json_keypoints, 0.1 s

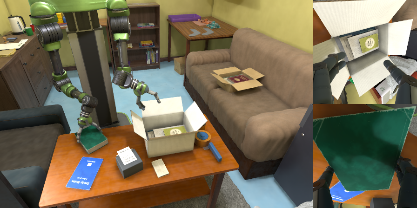R 412 -148 39, 23 6 -97, -30 95 -1, 126, tips 0 -80 142, 12 75 145, -12 75 146. L 573 231 287, 24 40 -88, 45 76 47, 89, tips 0 54 145, 12 -53 147, -12 -53 147. Base. Camera 1460 -109 956, -75 32 -58, 40 92 -2
{"right": {"points": [384.9, -155.8, 156.1, 433.9, -218.0, 40.1, 390.2, -78.6, 38.8], "thumb": [0.0, -80.1, 142.0], "index": [11.5, 75.0, 144.9], "middle": [-11.5, 74.9, 145.6]}, "left": {"points": [544.3, 182.9, 392.6, 597.5, 272.8, 312.1, 548.5, 189.8, 261.0], "thumb": [0.0, 53.6, 145.5], "index": [11.5, -52.5, 146.9], "middle": [-11.5, -52.8, 146.6]}, "base": [0.0, 0.0, 0.000]}

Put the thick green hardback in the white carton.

{"right": {"points": [340.1, -147.6, 151.6, 381.0, -211.4, 34.2, 358.2, -70.2, 36.7], "thumb": [0.0, -44.3, 150.9], "index": [11.5, 54.9, 150.8], "middle": [-11.5, 51.0, 151.5]}, "left": {"points": [544.3, 182.9, 392.6, 597.6, 273.1, 312.3, 548.4, 189.5, 260.9], "thumb": [0.0, 53.7, 145.4], "index": [11.5, -52.0, 146.7], "middle": [-11.5, -53.3, 146.7]}, "base": [0.1, -0.1, 0.000]}
